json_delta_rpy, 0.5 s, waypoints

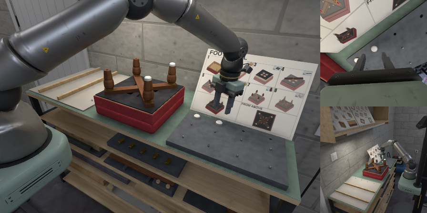R 563 -417 100, 0 0 -100, -50 -87 0, 48. Base. Camera -91 -503 457, 75 42 -51, 50 -87 2

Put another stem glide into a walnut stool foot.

{"arm": {"position": {"x": -1.4, "y": -2.2, "z": -63.9}, "rotation": {"roll": 0.0, "pitch": 0.0, "yaw": 0.5}}}
